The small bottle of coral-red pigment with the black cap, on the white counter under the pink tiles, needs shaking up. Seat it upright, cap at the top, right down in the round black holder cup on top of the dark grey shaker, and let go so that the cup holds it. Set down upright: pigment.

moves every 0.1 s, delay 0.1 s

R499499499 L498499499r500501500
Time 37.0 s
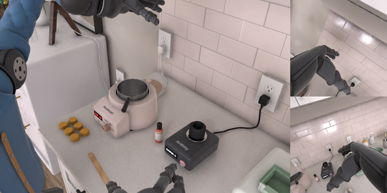C537 R495609326503548587598481507096t517487622i529606624m506607625r482607621e441643231 L504569432591540488487499401096t517513622i529394624m506393625r482393621e412559473

L500504499501502502500t500495502i499506501m500506500r501506500
L503513499503505504500t500489502i499511501m500512500r501512500
L506522500505508507500i499512501m500512500r501512500
L507529500507511509500t500489500i499512500m500512500r501512500
L506532499508512510500t500490500i499512500m500512500r501512500
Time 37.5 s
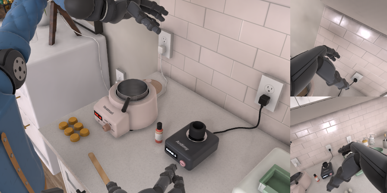C537 R495609326503548587598481507096t517487622i529606624m506607625r482607621e440643231 L507579432584551481476504403077t517501624i528408625m506407625r483407621e412567476

L504533499508512510500t500490500i499511500m500512500r501512500
L502533498507511510500t500489500i500505500m500511500r501510500
L502533498507511510500t500491500i500505500m500505500r500505500
L501533498508512510500t500501500i500501500m500501500r500503500
L500534497507512510500t500491499i499509499m500504499
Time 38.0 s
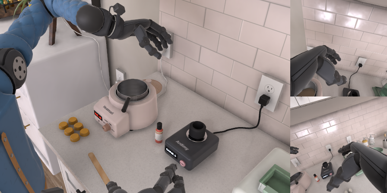C537 R495609326503548587598481507096t517487622i529606624m506607625r482607621e440643231 L508599431567569473453511412052t517487624i527420625m506420625r485421621e414584480

L500534497507512510500t500499500i500502500m500502500
L499533497508511510500t500494500i500504500m500503500
L498533497508511510500t500501500i500498500m500499500
L498533497507512510500m500499500
L498534496507512510500e498500501
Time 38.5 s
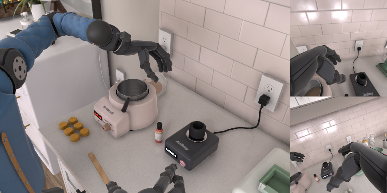C537 R495609326503548587598481507096t517487622i529606624m506607625r482607621e440643231 L508619429545584470432511427046t517484624i526423625m506422624r485421621e416600480

L498534495508512510500
L498533495508511510500
L498532494507511510500
L498533493507512510500
R499499500 L499534493507512510500
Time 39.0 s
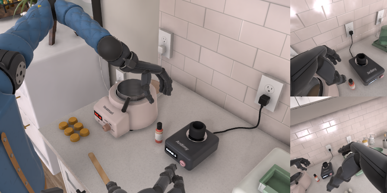C537 R495609326503548587598481507096t517487622i529606624m506607625r482607621e440643231 L507639427522595476416505446047t517485624i526422624m506422624r485421621e420578478

L499528493506510509500
L499520494505507506500
L499511496503504503500
hold
hold
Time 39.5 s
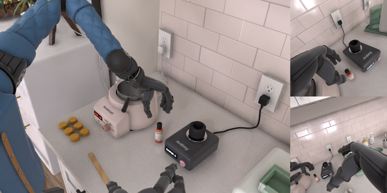C537 R495609326503548587598481507096t517487622i529606624m506607625r482607621e441643231 L507650425509598482410500456047t517485624i526422624m506422624r485421621e429571474

hold
hold
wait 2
L498497500
hold
hold
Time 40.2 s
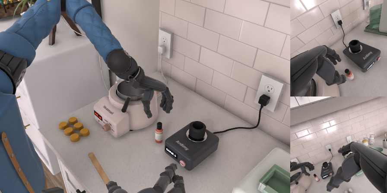C537 R495609326503548587598481507096t517487622i529606624m506607625r482607621e441643231 L507649425509598481410500456047t517485624i526422624m506422624r485421621e428571474

L498498499
hold
L499500499
L500507498
L500516497t500497500i500502500m500503500r500503500
L501524495i500501500m500501500
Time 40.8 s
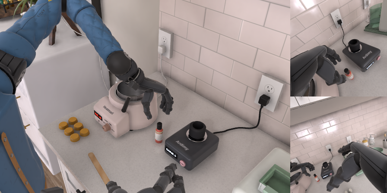C537 R495609326503548587598481507096t517487622i529606624m506607625r482607621e441643231 L507653424509598482410500456046t517484624i526422624m506422624r485422621e431572473

L502528493500501500500t500492499i500504500m500502500
L501526494t500499500i500501500
L500519496t500496500i500503500m500502500r500505500
L500511497t500500501r500502500
L500506498t500496500i500504500m500505500r500505500
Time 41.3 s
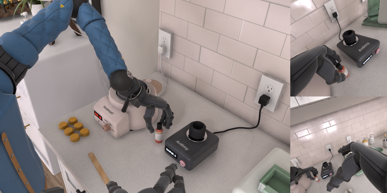C537 R495609326503548587598481507096t517487622i529606624m506607625r482607621e441643231 L508665422509598482410500457038t517479623i526426624m506425624r485427621e439575471

L499502499t500496500i500504500r500505500
Lt500495500i500504500m500505500r500505500
Lt500496500i500504500m500505500r500505500
Lt500496500i500504500m500505500r500505500
Lt500496500i500504500m500505500r500505500
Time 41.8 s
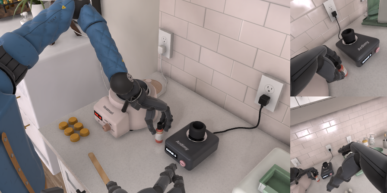C537 R495609326503548587598481507096t517487622i529606624m506607625r482607621e441643231 L508667421509598481410500457025t517473624i525432624m506433624r486434621e440576470

Lt500496500i500504500m500505500r500505500
Lt500501500i500499500m500505500r500505500
Lt500495499i500502500m500500499r500502500
Lt501489497i500504499m500500499
Li500505499
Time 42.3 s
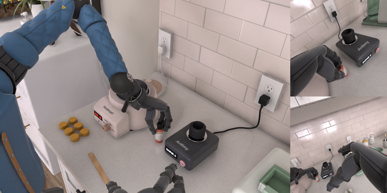C537 R495609326503548587598481507096t517487622i529606624m506607625r482607621e441643231 L508667421509598481410500457021t517471624i525433625m506434624r486440621e440576470

L499497499m500503499
L499490499i499506498m500505499r500501500
L500482499500499500500
L502472499500498500500m500504499
L504464498500497500500
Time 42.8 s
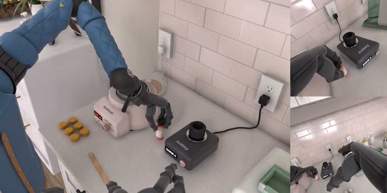C537 R495609326503548587598481507096t517487622i529606624m506607625r482607621e441643231 L509660421509598481411500455020t517471623i525434624m506435625r486440621e438573470

L510458495500497500500
L517456493500496500500
L524458491500496500500t501490498
L529462489500496500500
L535469487500496500500i499506499
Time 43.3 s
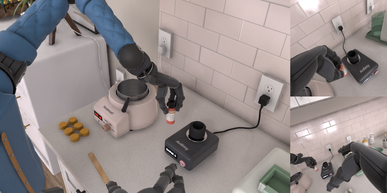C537 R495609326503548587598481507096t517487622i529606624m506607625r482607621e441643231 L518640418510598482414500450020t517471623i525434624m506435625r486440621e439562466

L539477486500496500500t501489497
L536489486500497499500i499507498m500504498
L529500488500497499500t501488497m500505498e526507482
L518507493i499508498e520512490
L508510498e512509494
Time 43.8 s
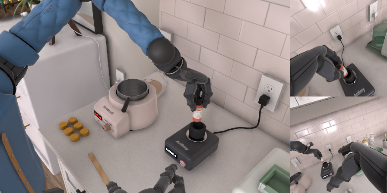C537 R495609326503548587598481507096t517487622i529606624m506607625r482607621e441643231 L537634411511598482417499444020t517470624i525434624m506435624r486440621e452556452

L501505499e506504497
L499501500t502488496e503502498
Le502501499
hold
hold
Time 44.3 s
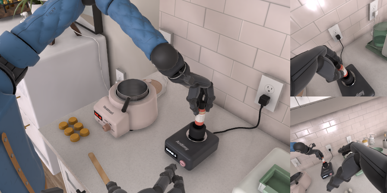C537 R495609326503548587598481507096t517487622i529606624m506607625r482607621e440643231 L538636411512598482417500444020t517470623i525434625m506435624r486440621e455558451

hold
L498500499501500500500
L497502498503500500500
L497504498
L498504499
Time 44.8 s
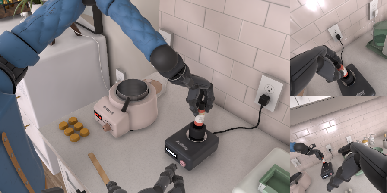C537 R495609326503548587598481507096t517487622i529606624m506607625r482607621e440643231 L538637411512598485417501444020t517470623i525434625m506435624r486440621e456557450

L498504500
L498504500
L498504500
L499504499
L499504499
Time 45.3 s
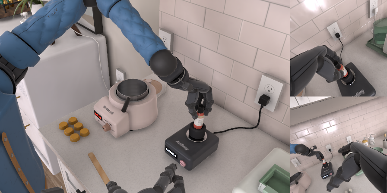C537 R495609326503548587598481507096t517487622i529606624m506607625r482607621e440643231 L538640411512598485417501444020t517470623i525434625m506435624r486440621e457559450

L499504500
L498504500
L498504500
L499504500
L499504500
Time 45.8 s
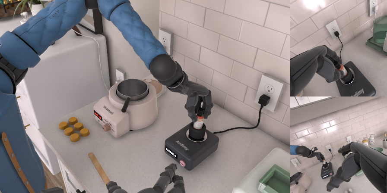C537 R495609326503548587598481507096t517487622i529606624m506607625r482607621e440643231 L538644411512598485417501444020t517470623i525434625m506435624r486440621e458560449

L499504499
L498504499
L499504500
L499504500
L499504500
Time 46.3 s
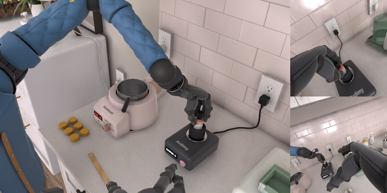C537 R495609326503548587598481507096t517487622i529606624m506607625r482607621e440643231 L538647411512598485417501444020t517470623i525434625m506435624r486440621e459562449

L499498500
L499498500
hold
hold
Lt503488497
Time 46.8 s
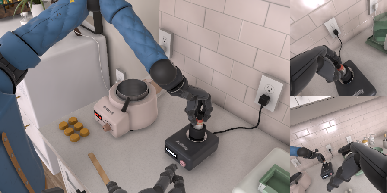C537 R495609326503548587598481507096t517487622i529606624m506607625r482607621e440643231 L538647411512598485417501444020t517471623i525434625m506435624r486440621e459562449

hold
Lt502490498i499506498m500504499
Lt500496499i500503499m500502499
Lt499500500i500499500m500499500
Lt499501500i500499500m500498500r500499500
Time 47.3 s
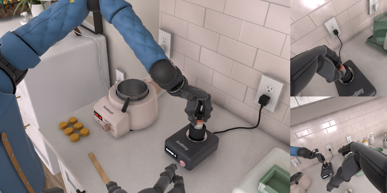C537 R495609326503548587598481507096t517487622i529606624m506607625r482607621e440643231 L538647411512598485417501444021t518472623i525434624m506435624r486440621e459562449

Lt500501500i500498500m500498500r500497500
Lt500502500i500498500m500497500r500496500
Li500498500
hold
L498498500
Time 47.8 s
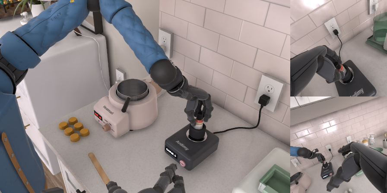C537 R495609326503548587598481507096t517487622i529606624m506607625r482607621e440643231 L538647411512598485417501444027t517474623i526431625m506431624r486437621e459562449

L498494500t500507500i501494500m500494500r499491500
L498489500t500513500i501489500m500488500r499486500
L497480501501500500500i501490500
L496472502r499490500
L496463503t500503500
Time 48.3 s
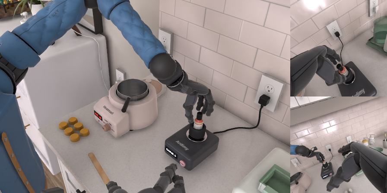C537 R495609326503548587598481507096t517487622i529606624m506607625r482607621e440643231 L537639412512598486417502444050t517486623i527420625m506420624r485422621e456558450

L495457505
L494454505
L494456506
L495462505
L495471504
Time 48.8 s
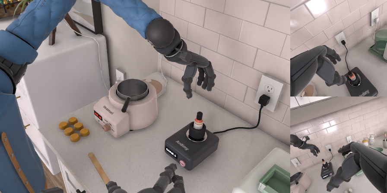C537 R495609326503548587598481507096t517487622i529606624m506607625r482607621e440643231 L535616415512598486417502444052t517487623i527419625m506419624r484419621e446550453

L496482502
hold
hold
hold
hold
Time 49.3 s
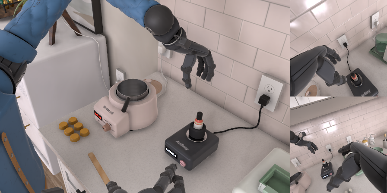C537 R495609326503548587598481507096t517487622i529606624m506607625r482607621e440643231 L534612415511598486417501444052t517487623i527419625m506419624r484419621e445549453

hold
hold
hold
hold
hold
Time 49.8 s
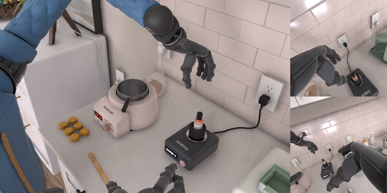C537 R495609326503548587598481507096t517487622i529606624m506607625r482607621e440643231 L534612415511598486417501444052t517487623i527419625m506419624r484419621e445549453

done
